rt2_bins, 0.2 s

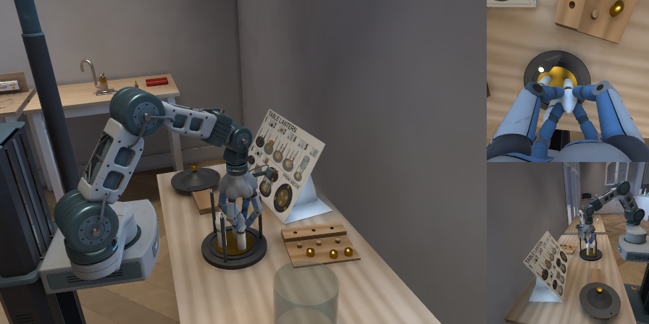R 419 30 120, 0 0 -100, -52 -85 0, 27, tips 0 -22 157, 24 0 157, 0 24 157, -22 0 158. Base. Camera 307 -974 785, 12 90 -43, 99 -15 -5

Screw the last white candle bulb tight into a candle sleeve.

0 128 128 128 128 128 128 206 128 127 128 129 128 128 128 129 128 127 128 128 128 128 128
